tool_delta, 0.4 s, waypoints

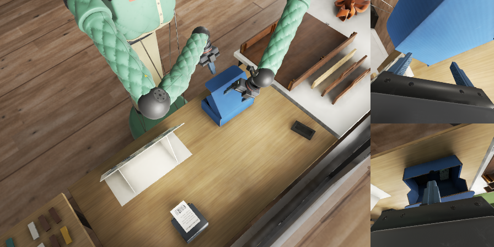R 84 1153 971, 30 91 -28, 79 -7 61, 0. L 181 1150 809, -48 86 16, 86 50 -10, 96. Base. Camera 1333, -5 87 50, 100 5 0

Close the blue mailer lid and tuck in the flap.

R501501499500500500500 L498514520500500500500 B500500500
